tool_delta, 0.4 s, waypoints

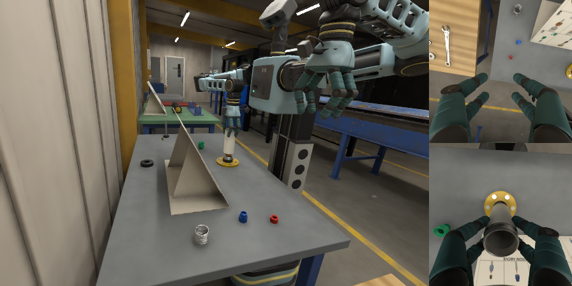R 92 241 909, 0 100 -1, 33 -1 -94, 34, tips 19 -24 131, 19 26 131, -19 25 131, -19 -23 131. L 233 49 428, 0 100 0, -44 0 90, 41, tips 19 28 131, 19 -29 131, -19 -28 131, -19 28 131. Base. Camera 401, 2 31 95, 100 -6 0

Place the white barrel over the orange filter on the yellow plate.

R500499510500500500485t500516495i500475491m500476491r500522491 L500500500500500500499t500500500i500500500m500500500r500500500 B500500500
